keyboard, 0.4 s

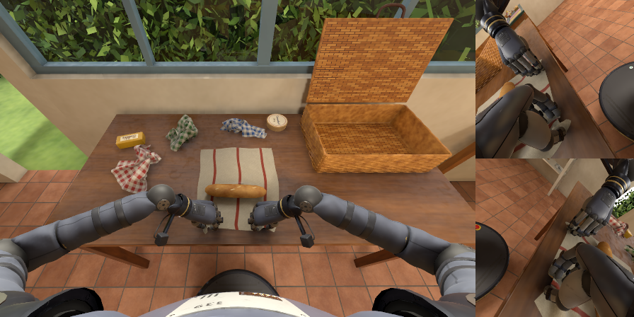R 87 649 201, 0 100 0, -100 0 -1, 22, tips 15 29 124, 21 66 125, 4 64 125, -12 59 122, -27 62 109. L -105 649 205, 0 100 0, -100 0 0, 21, tips 15 -29 124, 21 -63 125, 4 -68 125, -13 -61 121, -28 -62 109. Base. Head 0 52. Camera 664, 0 79 62, 100 0 0

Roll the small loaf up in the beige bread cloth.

R> a2 f1 x16 thumb 1 13 -3 index 0 -7 -1 middle 0 -4 -1 ring 0 -2 0 little 0 -1 0 L> d3 x13 thumb 1 -12 -3 index 0 6 -1 middle 1 4 0
